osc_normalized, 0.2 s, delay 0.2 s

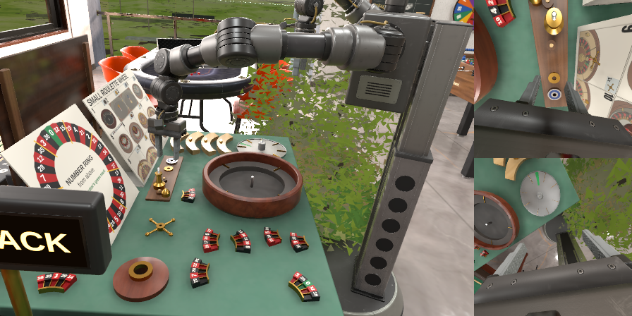R 311 60 322, 0 0 -100, 0 -100 0, 110. L 624 426 71, 0 1 -100, 100 7 0, 48. Base. Camera 89 1257 557, 30 -84 -45, -93 -37 6

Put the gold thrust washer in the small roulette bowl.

[0.000, 0.000, 0.000, 0.000, 0.000, 0.000, -1.00, 0.000, -0.007, -0.028, 0.000, 0.000, 0.000, 0.14, 0.000, 0.000, 0.000]
